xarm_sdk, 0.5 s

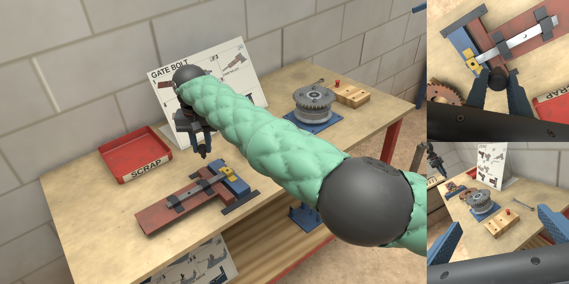R 565 -549 292, 74 62 -27, 62 -78 -8, 110. L 932 342 177, 0 -1 -100, 89 47 0, 27. Base. Camera 423 875 767, 52 -59 -62, -81 -58 -12
right.set_servo_cartesian([564.8, -548.6, 292.1, -164.4, -73.8, 23.8])
right.set_gripper_position(850)
left.set_servo_cartesian([932.3, 342.4, 176.8, -179.9, 0.4, 117.7])
left.set_gripper_position(206)
base.move(0.0, 0.0, 0.0)

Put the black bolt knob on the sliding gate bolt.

right.set_servo_cartesian([565.1, -548.6, 292.2, -164.6, -73.8, 24.0])
left.set_servo_cartesian([952.0, 410.4, 104.1, -180.0, 0.1, 134.2])
left.set_gripper_position(4)
